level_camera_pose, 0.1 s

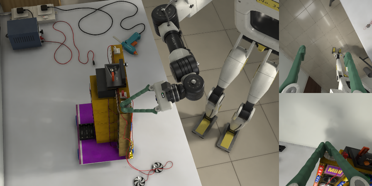R 4 1049 611, -95 22 -21, -28 -36 89, 0. L 808 868 445, -2 100 -3, -85 0 53, 124. Camera 1580, 5 84 54, 100 -5 0
R501762403405522479472464589000 L702717361498600497415500553124

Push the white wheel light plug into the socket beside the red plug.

R501760403405524478471466589032
